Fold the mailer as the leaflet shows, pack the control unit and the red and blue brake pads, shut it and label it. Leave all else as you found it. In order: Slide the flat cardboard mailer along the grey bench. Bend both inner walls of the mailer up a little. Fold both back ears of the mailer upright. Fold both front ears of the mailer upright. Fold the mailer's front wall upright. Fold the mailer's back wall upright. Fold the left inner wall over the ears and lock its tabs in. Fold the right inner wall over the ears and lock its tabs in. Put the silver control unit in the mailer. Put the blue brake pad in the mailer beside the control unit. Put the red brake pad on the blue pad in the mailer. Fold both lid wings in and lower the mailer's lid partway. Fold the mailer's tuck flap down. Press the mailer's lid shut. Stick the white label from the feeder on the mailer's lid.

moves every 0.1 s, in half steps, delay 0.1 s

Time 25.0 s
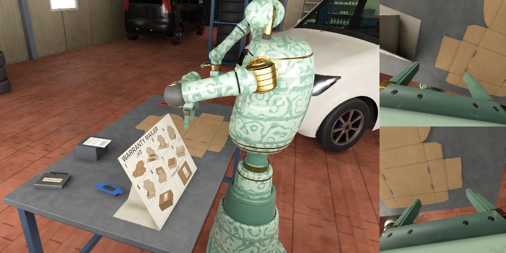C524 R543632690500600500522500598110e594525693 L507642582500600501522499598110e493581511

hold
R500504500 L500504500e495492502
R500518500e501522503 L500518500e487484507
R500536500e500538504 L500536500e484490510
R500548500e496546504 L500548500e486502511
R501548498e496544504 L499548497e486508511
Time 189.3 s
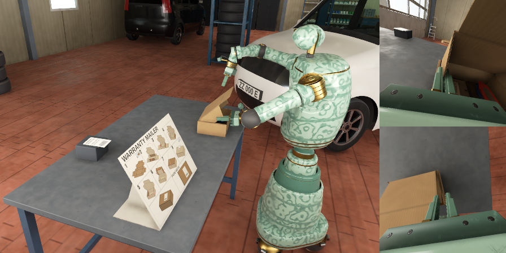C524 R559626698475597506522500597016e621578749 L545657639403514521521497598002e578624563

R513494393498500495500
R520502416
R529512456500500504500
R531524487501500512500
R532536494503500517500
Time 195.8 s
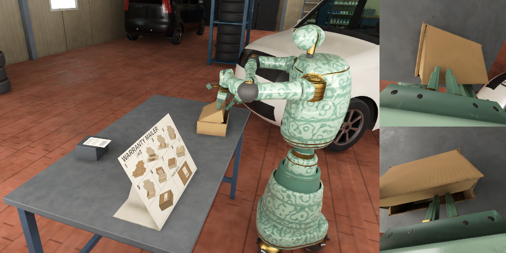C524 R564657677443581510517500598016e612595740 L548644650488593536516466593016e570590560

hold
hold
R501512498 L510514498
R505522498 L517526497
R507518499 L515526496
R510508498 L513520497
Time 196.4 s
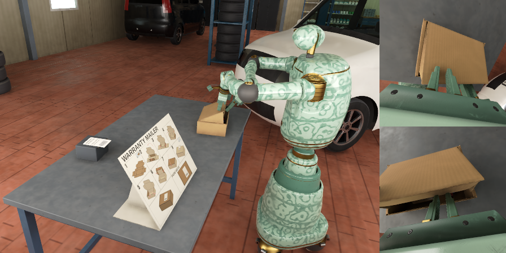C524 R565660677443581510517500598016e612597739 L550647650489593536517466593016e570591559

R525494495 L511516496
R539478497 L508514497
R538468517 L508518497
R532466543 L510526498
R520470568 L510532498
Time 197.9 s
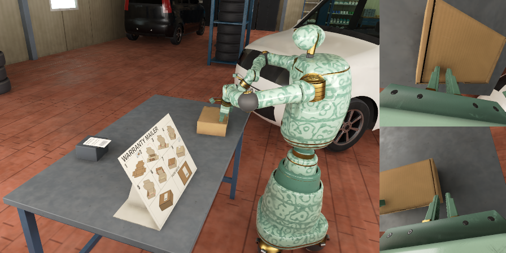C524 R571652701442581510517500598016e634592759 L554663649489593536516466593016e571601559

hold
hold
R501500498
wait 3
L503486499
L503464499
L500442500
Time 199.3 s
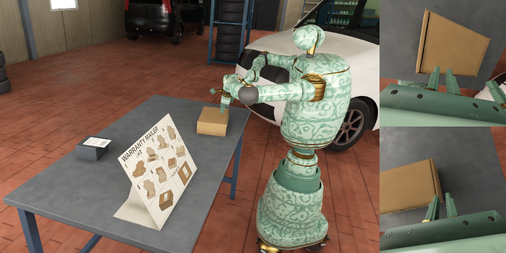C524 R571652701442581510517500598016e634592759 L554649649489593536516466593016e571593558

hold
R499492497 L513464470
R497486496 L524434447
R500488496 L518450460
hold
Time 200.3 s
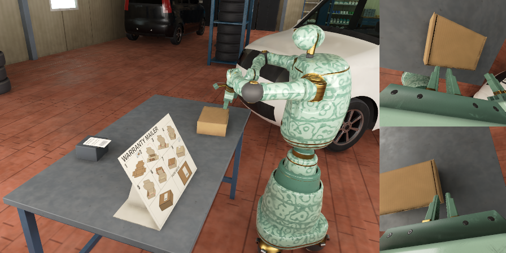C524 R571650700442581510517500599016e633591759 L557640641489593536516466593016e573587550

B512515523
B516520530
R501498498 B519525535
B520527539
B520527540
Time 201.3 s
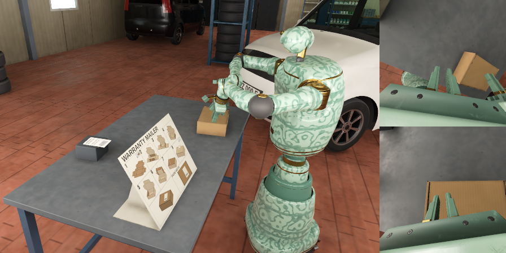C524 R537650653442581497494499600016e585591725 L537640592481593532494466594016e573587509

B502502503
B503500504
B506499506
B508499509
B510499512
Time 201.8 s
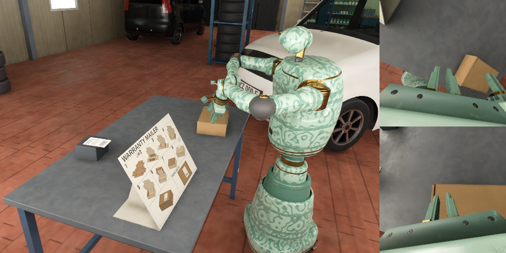C524 R533650650441581495492500600016e580591722 L535640589480593532492466594016e573587505

B513499515
B515500517
B517500520
B520499522
B521499524
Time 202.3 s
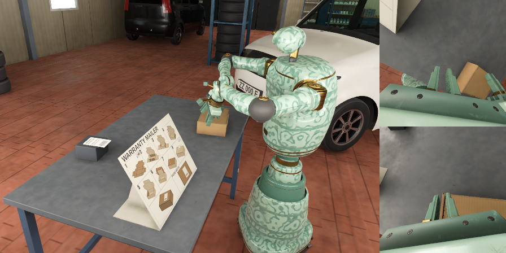C524 R523650641442581492485500599016e565591717 L528640581478593530486466593016e572587500

B522499526
B524499527
B525500528
B525500529
B525499529
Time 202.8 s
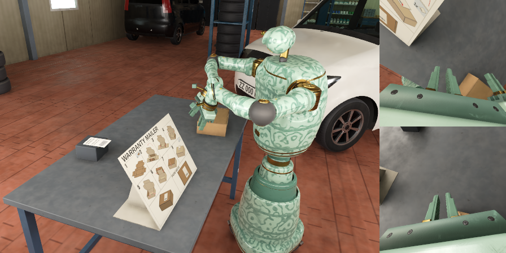C524 R507650627443581486475500597016e542591707 L518640568475593528476466591016e571587492

B525499530
B526499530
B526499529
B525500528
B523500527
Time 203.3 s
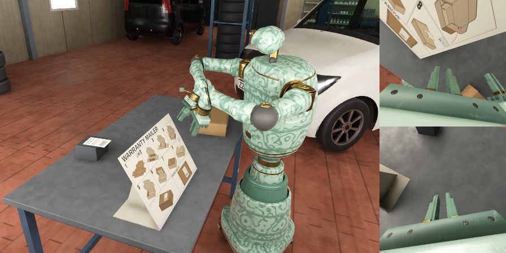C524 R491650609445581479464500593016e517591693 L510640552472593525466466588016e570587483

B522499526
B521499524
R500500500 B520499522
B518499520
B515500518
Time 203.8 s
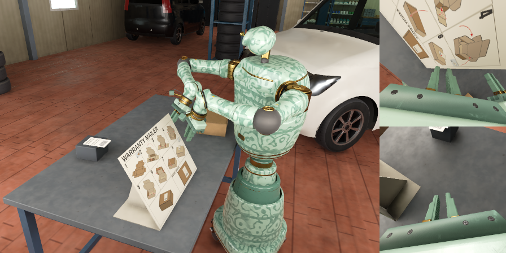C524 R480650594447581474455500590016e497591679 L504640538470593522458466584016e571587475

B513500515
B511500513
B509500510
B506499507
B503499504
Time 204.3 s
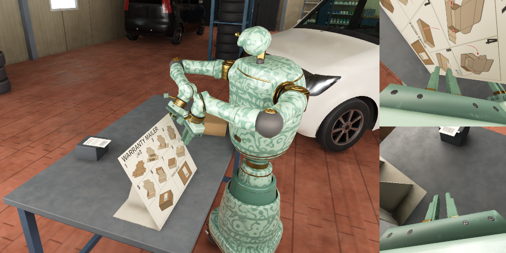C524 R475650585449581472451500587016e487591670 L501640530469593521454466582016e572587470

hold
hold
hold
hold
hold
R470472496510494512514
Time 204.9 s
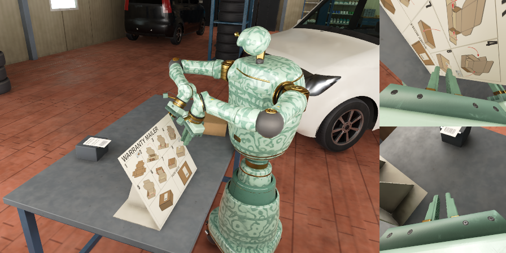C524 R475650584449581471451500587016e485591669 L501640530469593520453466582016e572587470

R440444495520488523500
R432436493522486527500
R432436493522486527500
R432436493522486527500
R430434492522486527500
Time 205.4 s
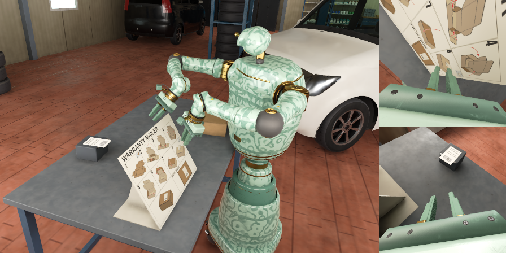C524 R456634582434572479443470577030e484583665 L501640530469593520453466582016e572587470

R431434490522486527500
R433434491521486526500
R435434492521486526500e501474489
R435436492522486527500e501474489
R435444492521488529500
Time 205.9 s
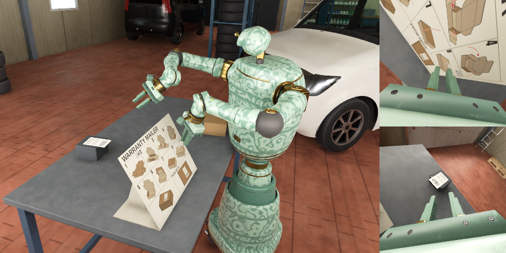C524 R439617580422560483444444561030e484577662 L501640530469593520453466582016e572587470

R440458490521486529500
R452488489522486527500
R463522488522486527500
R473558487521486526500
R483586485521486526500e492548476
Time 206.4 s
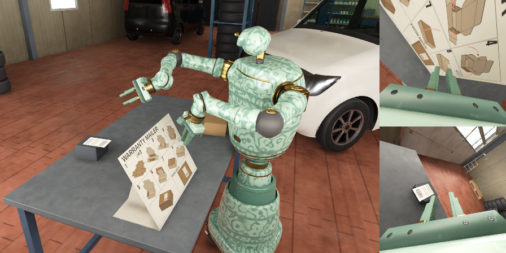C524 R424616577410540483457418537030e483580656 L501640530469593520453466582016e572587470

R489600486522486527500e493552470
R492602485521484526500e496558469
R492604485521484526500e498564468
R494604486521486526500e502564461
R496594487518488522500e504560460
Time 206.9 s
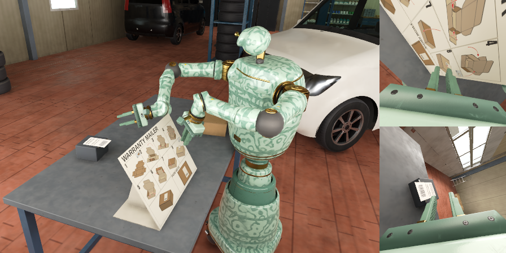C524 R420641573405523479474405516030e482592649 L501640530469593520453466582016e572587470

R496578489515488519500e508552466
R499558493512490513500e507538477
R500538496507494508500e504524482
R504520497e503514490
R503504499
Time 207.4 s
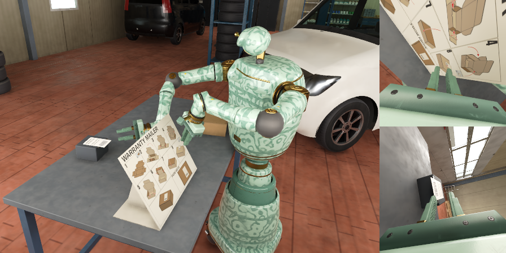C524 R419657571404512473487401503030e483604640 L501640530469593520453466582016e572587470

R502500501
hold
hold
hold
R473524491e507524481
R445548484e516546459
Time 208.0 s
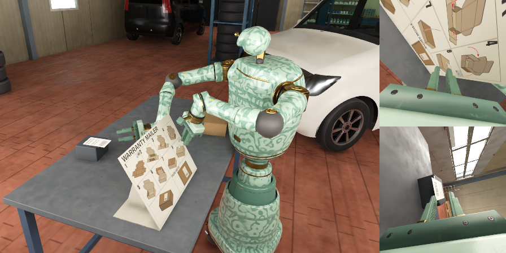C524 R418658570405512473487401503030e483605640 L501640530469593520453466582016e572587470

R442538482e516538454
R449516486501500498500
R466504492
R482500496
R492500498
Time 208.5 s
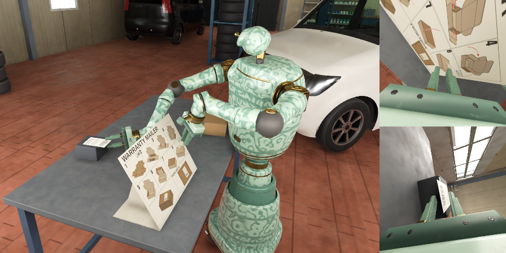C524 R405665566404513473486401503030e487613630 L501640530469593520453466582016e572587470

hold
hold
hold
R500498500500500500470
hold
hold
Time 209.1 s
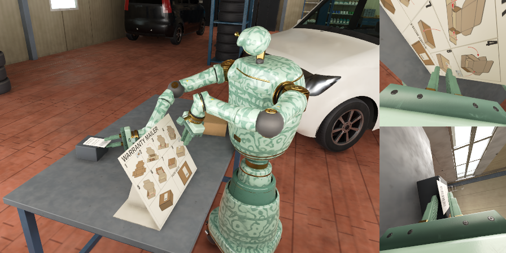C524 R404665566405513473486401503009e487613629 L501640530469593520453466582016e572587470

R502500501
hold
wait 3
R503500499
R504490500
R509474500
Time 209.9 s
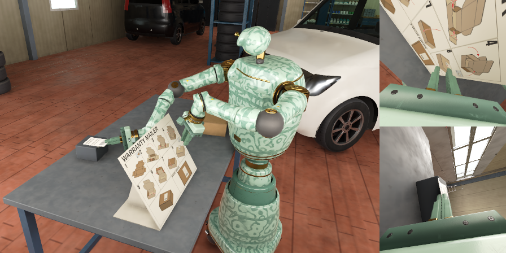C524 R404665566405512473486401503000e487613629 L501640530469593520453466582016e572587470

R524444501
R533418501e479442541
R530410497504502502500e482438531
R523410494507500504500e487442525
R517410488506498501500e491442522
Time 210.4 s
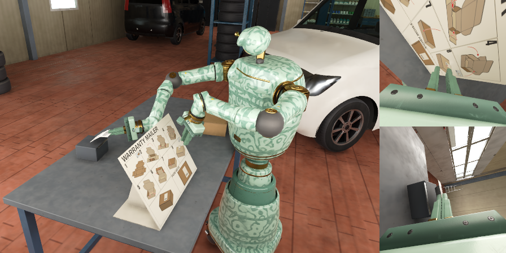C524 R410649566404513474486401502000e483601637 L501640530469593520454466582016e572587470

R515408487501496494500e495438524
R516412486496490487500e496436525
R513418484492488485500e500438527
R507450490494492490500
hold
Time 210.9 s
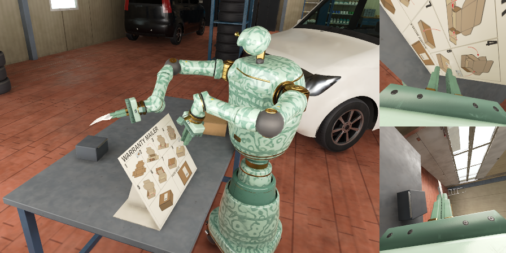C524 R415625562408520467478402501000e482585644 L501640530469593520453466582016e572587470

hold
R500498500
hold
R502498501
B497500497
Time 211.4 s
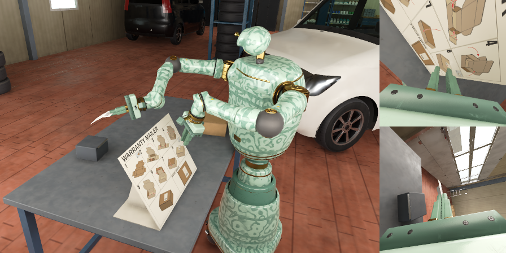C524 R415623561408521466477403502000e482583645 L501640530469593520453466582016e572587470

B489500486
B478499472
B467499458
B458500446
B451500438
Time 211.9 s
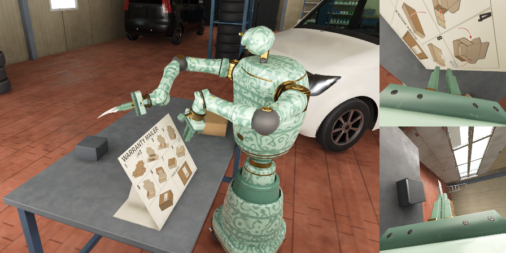C524 R420624581406521473477403503000e494583659 L504640543471593523460466585016e570587477

B446501433
B444501430
B445500431
B450500437
B456500445
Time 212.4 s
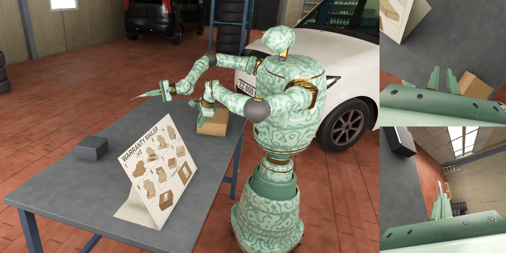C524 R450623639402521498479403509000e540583696 L521640581477593530483466593016e567587500

B465500456
B476500470
B487499484
B495496491
B494489485
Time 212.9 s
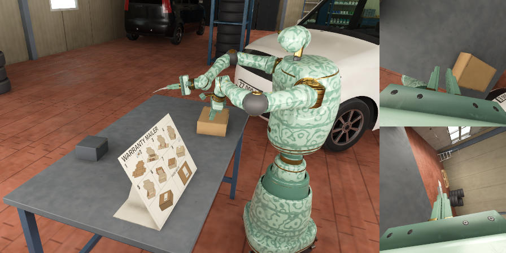C524 R473623668403521512481403512000e570583711 L534640600482593533497466594016e568587514

B489480471
B484472458
B481466450
B479464446
B479465447
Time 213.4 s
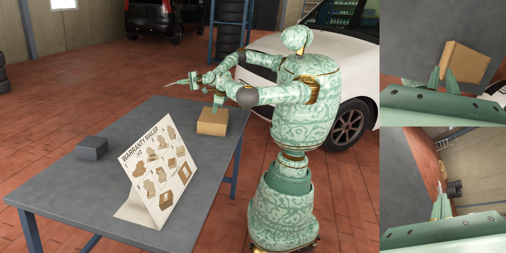C524 R488623703405521525482403515000e591583733 L541640627486593535509466594016e564587537

B482469453
B486475463
B491483476
B496493490
hold
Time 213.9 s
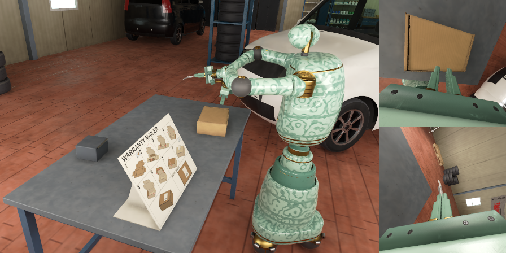C524 R514623743410521539485403517000e620583756 L555640660492593536524467591016e563587567

hold
hold
hold
hold
hold
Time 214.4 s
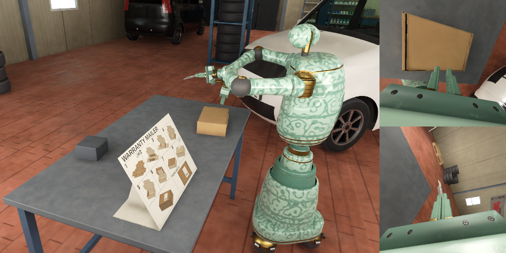C524 R515623743411521539485403517000e621583756 L555640660492593536524466591016e563587568

R512482468501484503500 L481470488496500498524
R524466438504470506500 L462440479490500497500
R530458428504466506500 L457430474490498497500
R531460424504464506500e526476520 L457434474490498497500
R534470419504462506500e521480515 L453434472487498498500
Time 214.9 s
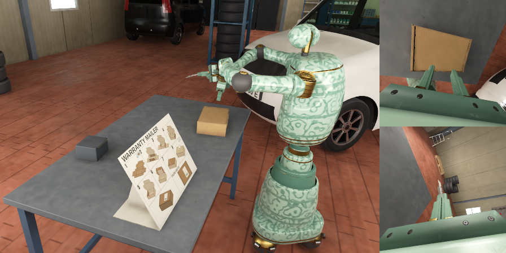C524 R519617732404517523485402513000e625580760 L548630656493595532523470593040e563581567

R538482414504464506500 L453434472487500498500
R544506412503470504500 L452440471486500497500
R549530411501474503500 L450458470484498496500
R549546415501478503500e487534494 L461508476484496496500
R547554419499482502500e483538489 L477558484484496496500
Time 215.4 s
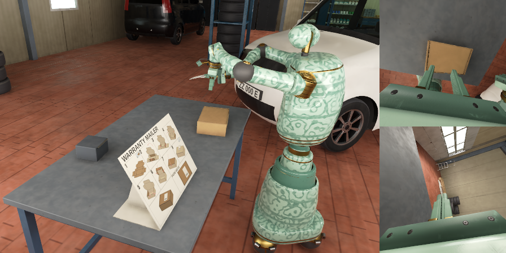C524 R530616709401513494487401506000e628581762 L534614648496598520521482596040e564570572

R547556419500484500500e478544482 L490580488486498497500
R548556421500486500500e477546479 L496582494489498499500
R548558421500484500500e478548478 L498584495489498499500
R547556423500484500500e478550473 L498582495490498497500
R543550432500486500500e480546472 L498574495492500498500
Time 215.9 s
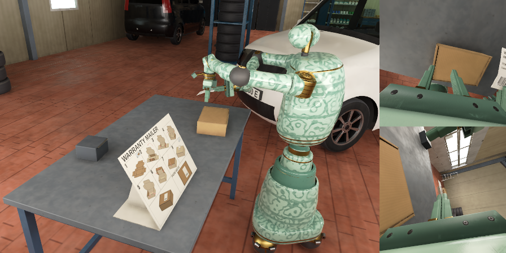C524 R543632687403512479487401504000e622593757 L531634646499600507518494598040e562578576

R536540442500490500500e483540476 L498562495492500498500
R528528458500492500500e489528481 L500544496494498499500
R518518473500494500500 L501528498
R508508488 L501510498499500502500
L501502498
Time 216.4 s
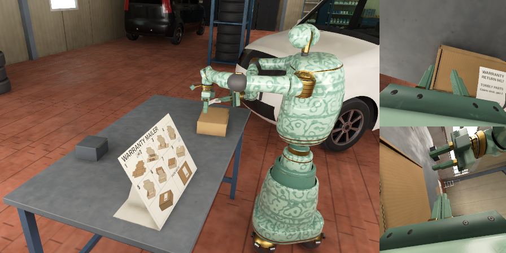C524 R551642673405512471486401503000e618602752 L530649645500600500517500599040e561586580

hold
hold
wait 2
R502500501 L502498501
L501498503
hold
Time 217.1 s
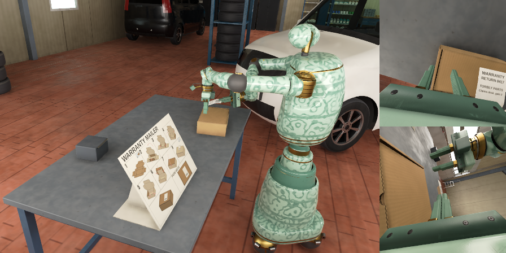C524 R551643673405512471486401503000e618603752 L530650644500600500517500598040e561586580

R502498501
hold
hold
R509528500 L504502513
R518554500 L506506528
R515548501e504532493 L509510540
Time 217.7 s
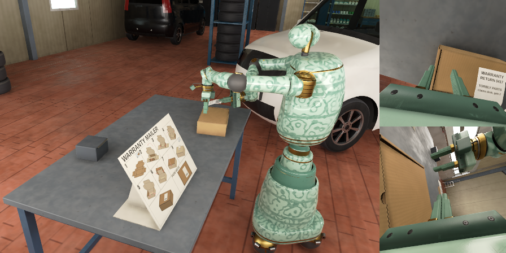C524 R552645673405513471486401502000e619605752 L530650646500600500517500598040e561586581

R509534500e499518493 L511512550
R508530497 L511514564
R510530498 L512518575
R509530500 L515524581
R509530500 L516530580
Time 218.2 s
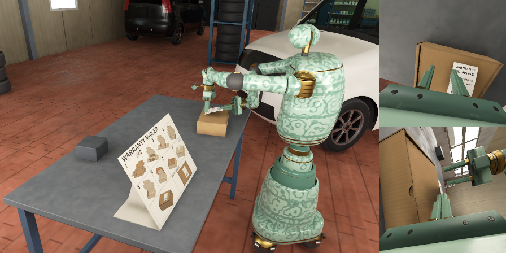C524 R555656672405512471486401503000e619612750 L533654662500600500517500599040e561589596

R505518498 L512532562
L507534539
L503530517
L501522503
L500514500
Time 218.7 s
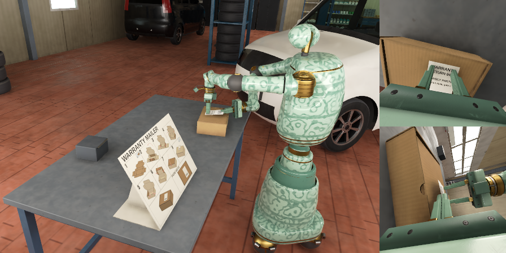C524 R556660672405512471486401503000e620615749 L535663676500600500517500599040e565596611

L500510500
R502500501500498500500
hold
hold
R502494501500500500513
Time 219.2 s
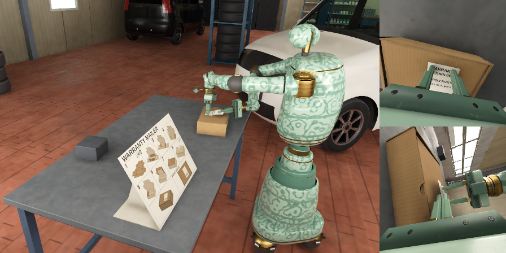C524 R556660672405512470486401502000e620615749 L535664676500600500517499599040e565596611

R500492500
R500494500
R504498500
R531496496e506504505
R559494494e515512510
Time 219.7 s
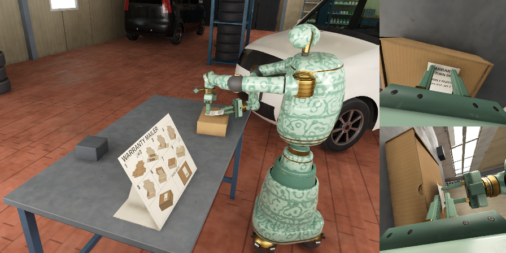C524 R556659672405513470486401502013e620615749 L535664676500600501517499598040e565596611

R571488506e527510522
R571480524e537500538
R556472553e555486559 L502500501
R538470577e583478575 L507492499
R526468591e607472581 L539490493
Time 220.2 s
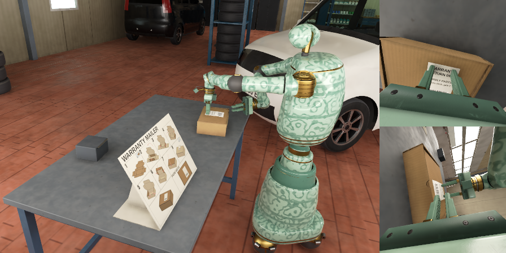C524 R574655678405513470486401502013e630615758 L535664676500600500517500598040e565596611

R521470596e614462572 L567494487
R513476589e606462555 L550508489
R505482579 L518518496
R502492550 L503516499
hold
